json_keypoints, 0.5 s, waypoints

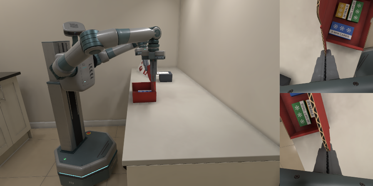R 694 -224 1021, 3 -7 -100, 99 -12 4, 2. L 600 65 1020, 22 -20 -96, -76 -65 -4, 2. Base. Camera 829 -1157 1274, -22 92 -34, 97 22 -2
{"right": {"points": [690.9, -215.7, 1140.4, 683.2, -223.2, 1020.3, 705.1, -225.8, 1021.1]}, "left": {"points": [573.8, 88.6, 1134.6, 591.3, 57.8, 1019.4, 607.8, 72.0, 1020.2]}, "base": [0.0, 0.0, 0.000]}

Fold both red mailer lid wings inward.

{"right": {"points": [669.9, -215.7, 1136.5, 666.1, -215.6, 1016.2, 683.4, -225.8, 1017.3]}, "left": {"points": [539.5, 57.0, 1127.6, 574.1, 35.7, 1014.3, 583.0, 53.6, 1015.4]}}
